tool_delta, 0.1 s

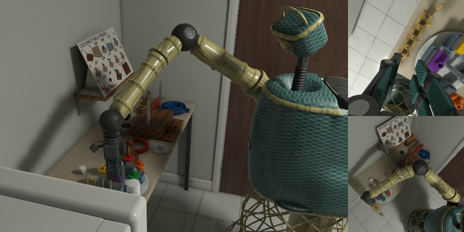R -220 821 1079, 0 100 -4, 1 4 100, 28. Camera 1005, 1 46 89, 100 -2 0

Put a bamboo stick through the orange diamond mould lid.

R501501509500500499491
